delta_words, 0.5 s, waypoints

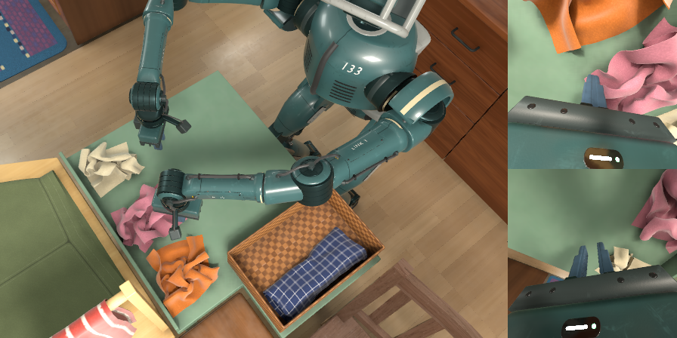R -198 1141 602, 0 100 0, -15 0 -99, 19. L -135 1199 414, 0 100 1, -98 0 18, 0. Base. Camera 1212, 4 91 42, 100 -4 0

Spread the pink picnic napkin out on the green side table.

R right 0 L right 19 down 3 away 1 tipaway 0 B500500500
